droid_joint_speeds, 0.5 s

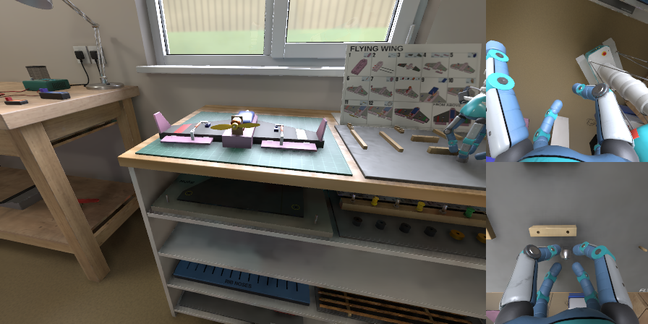R joints 78 116 -125 84 -58 50 -31, 200 -726 35, 0 1 -100, -100 6 0, 29, tips 0 -22 123, 21 0 123, 0 20 123, -21 0 123. L joints 116 72 -108 119 -69 70 -16, 397 253 196, 0 0 -100, 24 -97 0, 26, tips 0 20 123, 96 0 108, 0 -19 123, -93 0 111. Torso joints 412. Base. Head -36 28. Camera 151 -53 232, 72 -52 -46, -58 -81 0

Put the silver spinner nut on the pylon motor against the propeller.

[-0.05, -0.07, -0.06, -0.02, 0.08, -0.10, -0.03, 0.87, 0.000, 0.014, 0.000, -0.013, 0.000, 0.000, 0.000, -0.013, 0.001, 0.016, 0.000, 0.000, 0.00, 0.00, 0.00, 0.00, 0.00, 0.00, 0.00, 0.80, 0.000, 0.000, 0.000, 0.000, 0.000, 0.000, 0.000, 0.000, 0.000, 0.000, 0.000, 0.000, 0.000, 0.000, 0.000, 0.000, 0.00, 0.00]
